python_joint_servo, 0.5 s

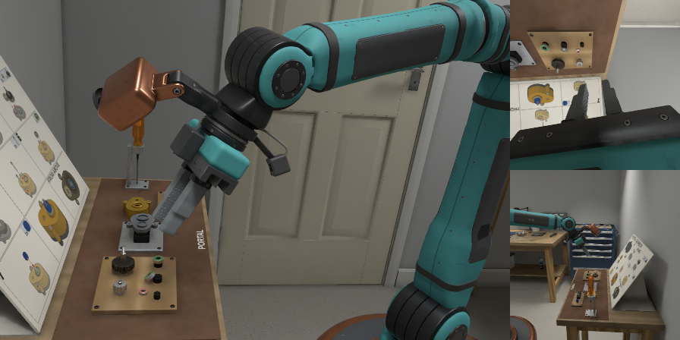R joints -21 -9 108 -6 50 12, 644 200 139, 51 11 -85, -20 98 0, 24. Camera 691 760 433, -24 -90 -36, -97 22 11
arm.servo_j([-0.360, -0.159, 1.887, -0.107, 0.872, 0.210])
arm.gripper.move(0.024)

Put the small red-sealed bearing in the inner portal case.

arm.servo_j([-0.282, -0.161, 2.087, -0.031, 0.466, 0.037])
